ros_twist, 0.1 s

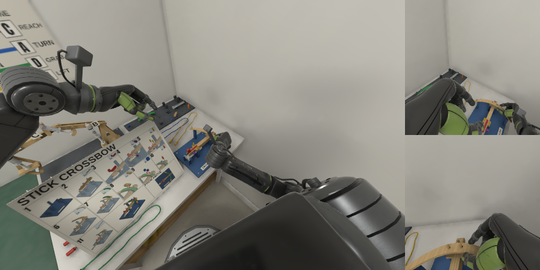R 474 -272 102, 74 6 -67, 12 -99 4, 7, tips 17 30 124, 15 60 125, 7 44 66, -10 42 59, -22 41 53. L 450 -25 364, -23 -62 -75, -94 34 1, 19, tips 15 -23 124, 15 -71 126, 6 -43 74, -10 -40 66, -21 -39 60. Base. Head -24 49. Camera 94 -32 626, 60 -27 -75, -41 -91 0

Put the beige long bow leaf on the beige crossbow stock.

right_twist: {linear: {x: -0.005, y: -0.001, z: -0.034}, angular: {x: 0.00, y: 0.00, z: 0.00}}
right_gripper: {position: 0.000}
right_thumb: {thumb_x: 0.000, thumb_y: 0.000, thumb_z: 0.000}
right_index: {index_x: 0.000, index_y: 0.000, index_z: 0.000}
right_middle: {middle_x: 0.000, middle_y: 0.000, middle_z: 0.000}
right_ring: {ring_x: 0.000, ring_y: 0.000, ring_z: 0.000}
right_little: {little_x: 0.000, little_y: 0.000, little_z: 0.000}
left_twist: {linear: {x: 0.000, y: 0.000, z: 0.000}, angular: {x: 0.00, y: 0.00, z: 0.00}}
left_gripper: {position: 0.019}
left_thumb: {thumb_x: 0.000, thumb_y: 0.000, thumb_z: 0.000}
left_index: {index_x: 0.000, index_y: 0.000, index_z: 0.000}
left_middle: {middle_x: 0.000, middle_y: 0.000, middle_z: 0.000}
left_ring: {ring_x: 0.000, ring_y: 0.000, ring_z: 0.000}
left_little: {little_x: 0.000, little_y: 0.000, little_z: 0.000}
cmd_vel: {linear: {x: 0.000, y: 0.000}, angular: {z: 0.00}}
head: {pan: 0.00, tilt: 0.00}
